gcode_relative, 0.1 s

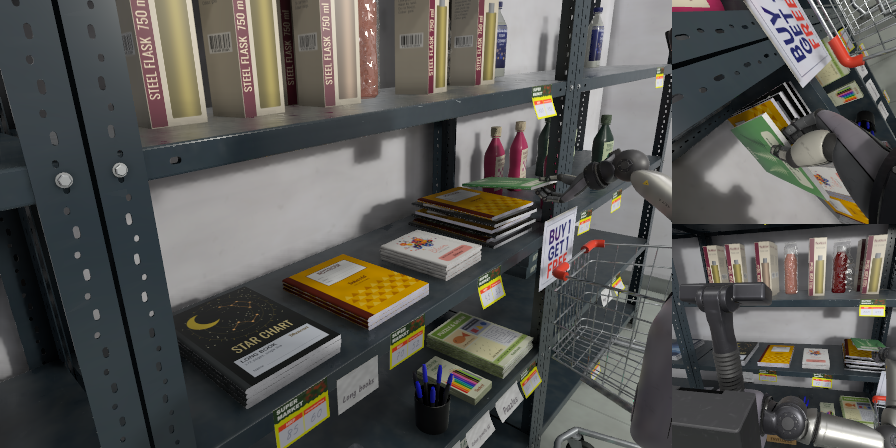R 492 -530 155, 98 0 18, 18 0 -98, 3, tips 13 38 103, 17 54 105, 3 53 105, -10 52 102. Base. Camera 27 641 459, 68 -65 -32, -70 -71 -5

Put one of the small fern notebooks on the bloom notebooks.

G91 G1 X0.0 Y0.0 Z0.0 A0.0 B0.0 C0.0 S0.0
